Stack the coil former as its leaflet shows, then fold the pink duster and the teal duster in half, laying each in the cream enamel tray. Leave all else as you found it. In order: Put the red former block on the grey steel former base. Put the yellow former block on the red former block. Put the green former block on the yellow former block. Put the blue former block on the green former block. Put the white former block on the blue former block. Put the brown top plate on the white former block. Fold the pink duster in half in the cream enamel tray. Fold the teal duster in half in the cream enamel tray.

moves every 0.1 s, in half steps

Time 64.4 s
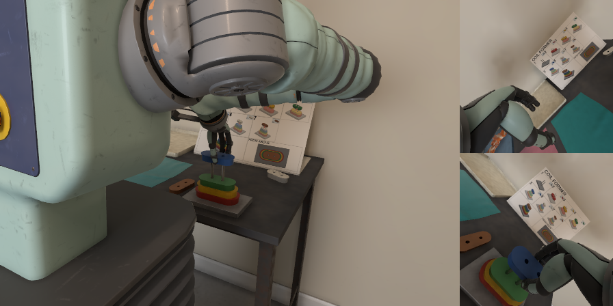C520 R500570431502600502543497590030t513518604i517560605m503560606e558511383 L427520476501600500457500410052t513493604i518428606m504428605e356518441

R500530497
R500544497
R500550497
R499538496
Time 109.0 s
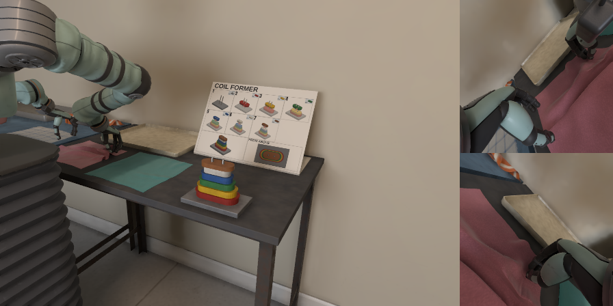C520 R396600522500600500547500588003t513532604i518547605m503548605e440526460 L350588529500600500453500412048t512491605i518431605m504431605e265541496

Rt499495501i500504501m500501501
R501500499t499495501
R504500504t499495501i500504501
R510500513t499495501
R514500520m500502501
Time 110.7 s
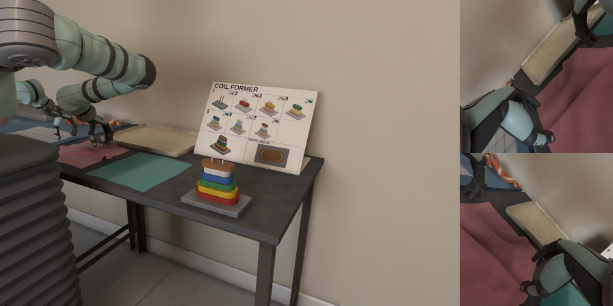C520 R390588510500600501547499588041t512513605i518566606m503566605e444520460 L350588529500600500453500412048t512491605i518431605m504431605e265541496

hold
hold
hold
R502506496t500501500i500498500m500499500 L501506499t500497500i500503500m500503500
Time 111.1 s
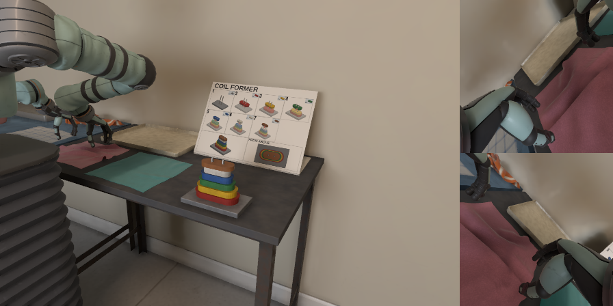C520 R390588510500600500548500588044t512511604i518568605m503568605e444520460 L350588529500600500453500412047t512491605i518431605m504431605e265541496

R503518494500498500500 L500516500t500495500i500502500m500501500
R504530496500496500500 L500528500500498500500t501488498i500507499m500504499
R504538496500496500500m500499500 L499538499500496500500t500498500i500502500m500501500
R504538496 L499536499t500501500m500501500
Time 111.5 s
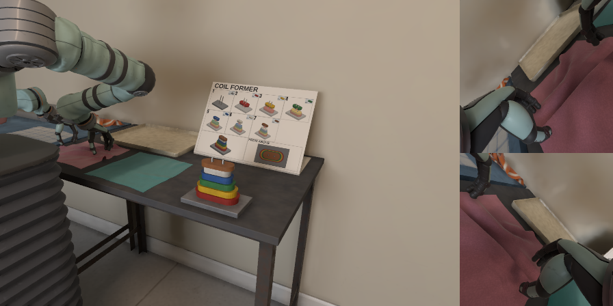C520 R390596509501600500545500589042t512512604i518566606m503567605e443524459 L349596529500600500454500411037t513484604i518435605m504434605e265544494

R502530496 L501528499
R500516497 L501518499i500499500
R501508499 L500508497
Lt500501500
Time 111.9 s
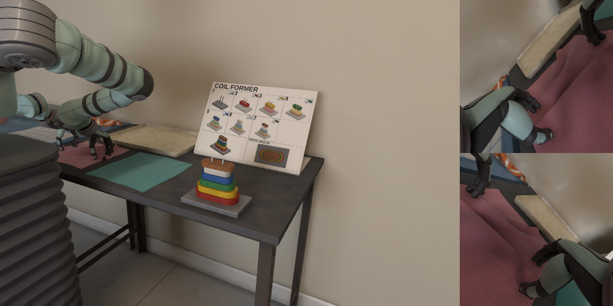C520 R390600509501600500545499589041t512512604i518565605m503566605e442528458 L349600529500600500454500411040t513487605i518434605m504433605e266546493

Ri500501500
hold
Rt500501500 Lm500501500
Lt500501500
hold
Rt500503500i500497500m500497500 L501500499t500498500i500503500m500503500
Rt500505500i500495500m500495500 Lt500495500i500505500m500505500
hold
Rt500505500i500495500m500495500 L500500497i500505500m500505500
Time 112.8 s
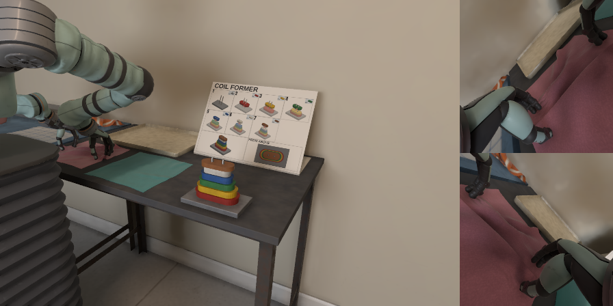C520 R390600509501600500545499589036t512514605i518562605m503563605e442528458 L350600530500600500454501411036t513485605i518438605m504435605e266546493

Rt500505500i500495500m500495500 Lt500495500i500505500m500505500
Ri500494500m500495500 Lt500495500i500505500m500505500
Rt500505500i500494500m500494500 Lt500495500i500505500m500506500
Rt500506500i500494500m500494500 Lt500494500i500505500m500501500
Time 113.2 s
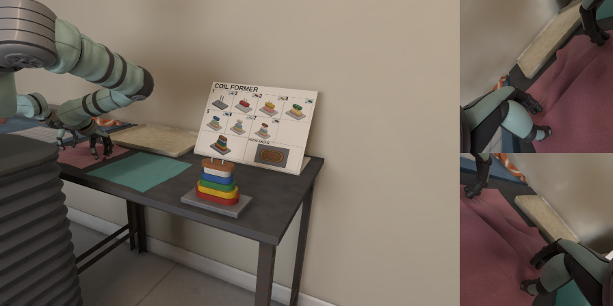C520 R390600509500600500545499589029t512516605i518557606m503558606e442528458 L350600530500600501454501411029t513482605i518444605m504437606e266546493

Ri500493500m500494500 Lt500494500i500505500
Rt500506499i500492499m500494499 Lt500494499i500505500
Rt500507499i500496499m500494499 Lt500493499i500505500
Rm500494500 Li500505500
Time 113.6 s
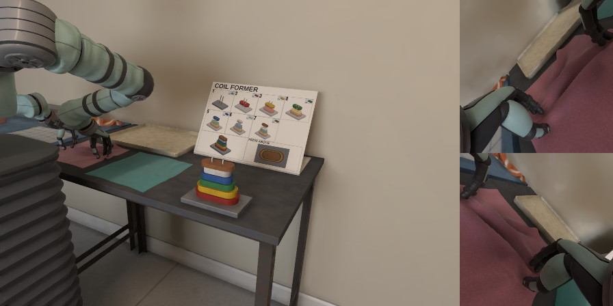C520 R391600509501600501545499589017t512523604i518555606m503551605e442528458 L350600530500600501454501411021t512477604i518450606m504436606e266546493

Rm500495500 Lt500495500i500505500
Rt500503500m500495500 Li500506500
Rt500503501m500494500 Lt500496500i500507499
Rt500504501m500494500 Lt500496500i500502499
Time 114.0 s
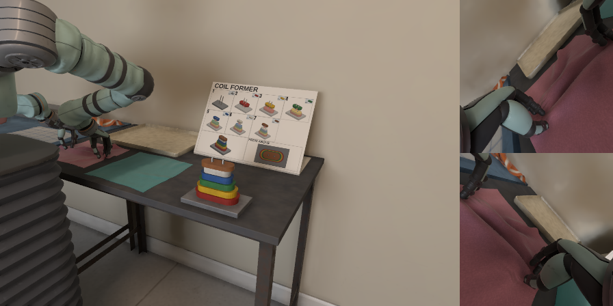C520 R391600509501600501545499589012t512526605i518554606m503547606e442528458 L350600530500600501455501411015t513472605i518452607m504437606e266546493

Rt500505500m500494500 Lt500495500
Rt500507499m500499499 Lt500496500
Rt500507499 Lt500495500
Rt500506500 Lt500494500
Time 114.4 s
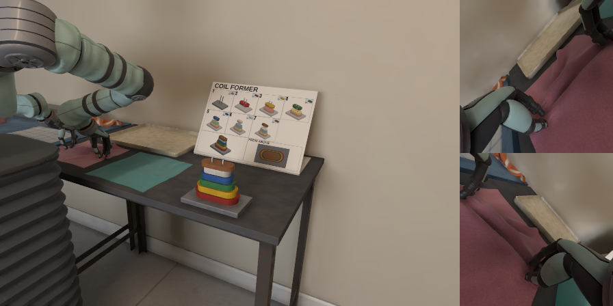C520 R390600509501600501545499589007t512531605i518553605m503547606e442527458 L349600529500600500454500411012t512470605i518453605m504436606e266546493

Rt500505500 Lt500494500
Rt500506500 Lt500493499
Rt500507499 Lt501494499i500501500m500502500
Rt500506499i500499500m501498499 Lt502486495i499507498m500505499
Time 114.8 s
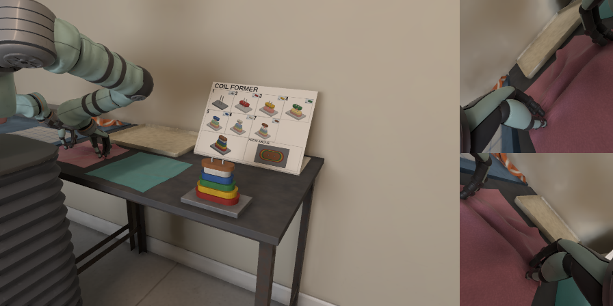C520 R390600509500600500545500589004t513533606i518553605m503548606e442527458 L349600529500600500454500411009t512467606i518454605m504438606e266546493

Rt501513495i499493498m501494498 Lt503478491i499513495m500508498
Rt502522490i499487495m501491496 Lt504472487i498516493m500509497
Rt503527487i499485494m501489495
Lt505481490m500504499
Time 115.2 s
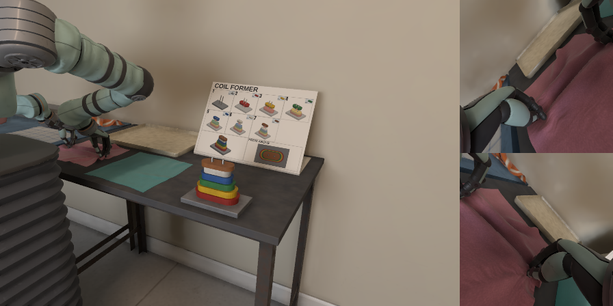C520 R390600509500600500545500589000t513537605i517548604m504546606e442527458 L349600530500600500454500411000t512450599i519463602m504445603e266546493

Lt504489494
Lt501512505i499495503m500499502
Lt501509506i499497503m500502502
Li499499502
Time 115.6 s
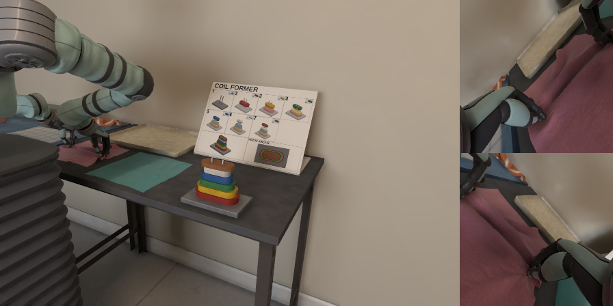C520 R390600509500600500545499589000t514537605i517548604m504546606e442527458 L349600529500600500454500411000t510457603i518461604m504446605e266546493

Li499501500m500504500
R501498499 L501498499m500505500
Lm500505500
Lm500505500
R500498497 Lm500506500
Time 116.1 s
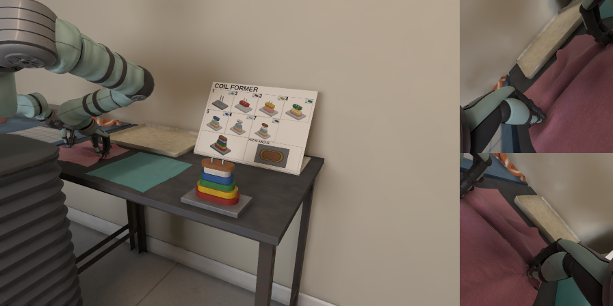C520 R390600509500600500545500589000t514537605i517548604m504545605e443527458 L350600530500600501454501411000t509459604i518461605m503449606e266546493

Lm500507499
Lt504497499i500502499m500503498
Lt505487495i499508496m500506496
R500502497 L499502496t507479490i498514493m501508495
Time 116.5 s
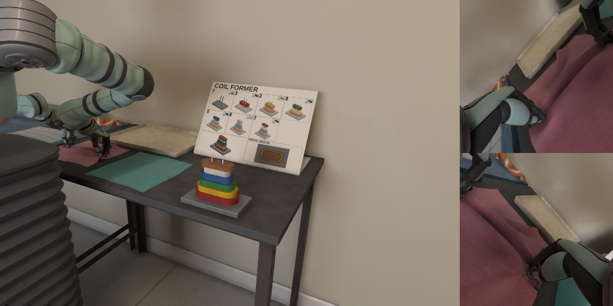C520 R390600509500600500545500589000t514537605i517548604m504545605e443527458 L350600529500600500454500411000t509457603i518463604m503452605e266546493

L497502497500498500500t507477489i497515492m501509496
R500502497501498501500 Lm501508497
L500502497
R500502497500500500500
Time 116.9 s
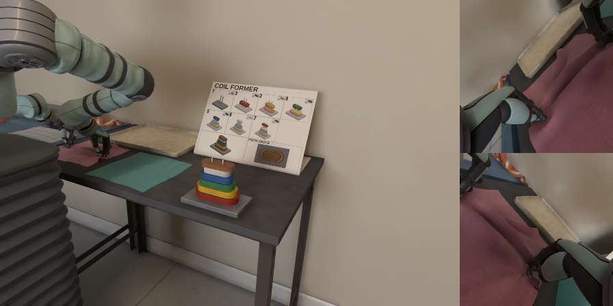C520 R390600509500600501545499589000t514537605i517548604m504545605e443528458 L349600529500600501455501411000t510454602i518464603m504451605e266546492

Li498512493
hold
hold
R500496497 L500496497
R500490497 L500488497
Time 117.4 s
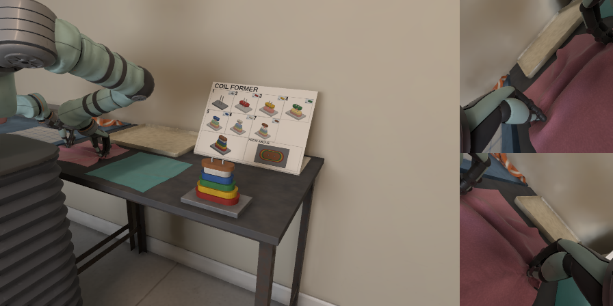C520 R390599509500600501545499589000t514537605i517548604m504545605e443527458 L349600529500600501455501411000t510454602i517465603m504451605e266546493

R499476499 L500476500
R500464497 L500464497
R502464496 L502464496
R500472497 L500472497
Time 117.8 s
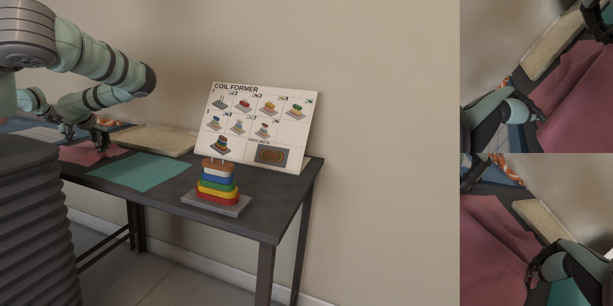C520 R390594509500600501545499589000t514537605i517548604m504544605e444525459 L349594529500600500455501411000t509454602i517465603m504451606e265544494

L500484497t505493497i500502499m500505497
R501494499 Lt504496497
L501496499t504499499i500501500m500504498
Lt503502501i500499500m500503500
